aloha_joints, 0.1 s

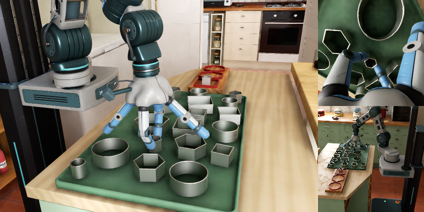R joints 58 -30 16 119 -2 40 -117, 463 -294 43, 7 0 -100, -2 100 -1, 34, tips 0 -26 157, 124 0 138, 0 26 158, -124 0 138. Torso joints 581. Base. Camera 673 -891 383, -29 88 -38, 95 30 -3
[1.009, -0.525, 0.286, 2.086, -0.037, 0.706, -2.046, 0.21, 0.000, -0.026, 0.157, 0.124, 0.000, 0.138, 0.000, 0.026, 0.158, -0.124, 0.000, 0.138, 0.581, 0.000, 0.000, 0.000]

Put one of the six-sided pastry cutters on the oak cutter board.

[1.009, -0.525, 0.286, 2.085, -0.037, 0.706, -2.046, 0.10, 0.000, -0.024, 0.157, 0.124, 0.000, 0.139, 0.000, 0.022, 0.157, -0.124, 0.000, 0.139, 0.581, 0.000, 0.000, 0.000]
